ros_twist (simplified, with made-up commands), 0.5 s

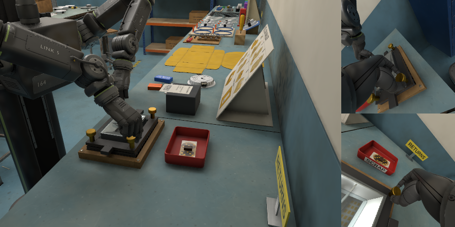R 540 -122 75, 0 1 -100, 100 7 0, 11, tips 12 23 104, 12 56 106, 5 38 53, -8 34 47, -18 35 43. L 382 16 75, 1 1 -100, -33 94 1, 11, tips 13 -23 104, 13 -56 105, 6 -38 53, -8 -34 48, -18 -34 43. Base. Camera 929 -600 473, -43 77 -47, 87 49 -1

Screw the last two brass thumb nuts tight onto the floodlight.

right_twist: {linear: {x: 0.001, y: 0.000, z: 0.000}, angular: {x: -0.01, y: 0.02, z: -1.62}}
right_gripper: {position: 0.000}
right_thumb: {thumb_x: 0.001, thumb_y: -0.003, thumb_z: 0.000}
right_index: {index_x: 0.000, index_y: 0.000, index_z: 0.000}
right_middle: {middle_x: 0.000, middle_y: 0.000, middle_z: 0.000}
right_ring: {ring_x: -0.002, ring_y: 0.002, ring_z: 0.000}
right_little: {little_x: 0.000, little_y: 0.000, little_z: 0.000}
left_twist: {linear: {x: 0.000, y: 0.002, z: 0.000}, angular: {x: 0.00, y: 0.02, z: -1.62}}
left_gripper: {position: 0.000}
left_thumb: {thumb_x: 0.000, thumb_y: 0.000, thumb_z: 0.000}
left_index: {index_x: 0.000, index_y: 0.000, index_z: 0.000}
left_middle: {middle_x: 0.000, middle_y: 0.000, middle_z: 0.000}
left_ring: {ring_x: 0.000, ring_y: -0.002, ring_z: -0.002}
left_little: {little_x: -0.001, little_y: -0.002, little_z: 0.000}
cmd_vel: {linear: {x: 0.000, y: 0.000}, angular: {z: 0.000}}
